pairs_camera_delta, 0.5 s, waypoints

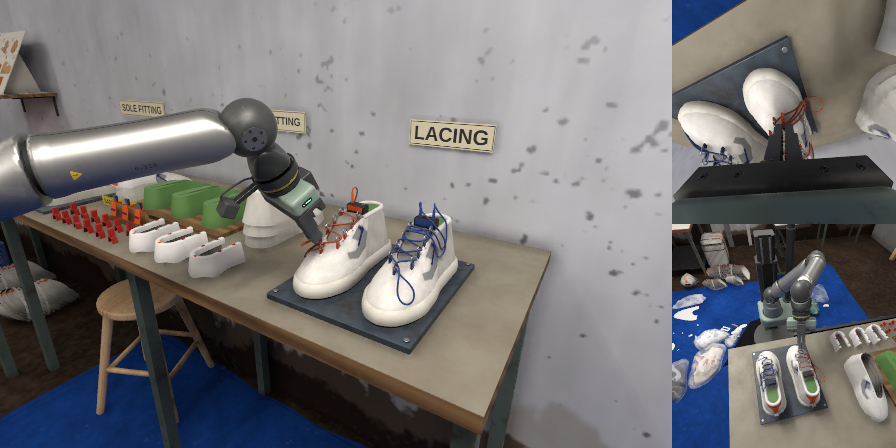R -40 16 689, 34 64 69, -63 -39 68, 3. Base. Camera 374, 0 -93 -36

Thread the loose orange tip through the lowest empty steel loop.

position x=+20 y=-3 z=-7 rotation rx=+11.5 ry=+44.9 rz=+26.5 grip=-3 | base forward=+0 left=+0 turn_left=+0.0
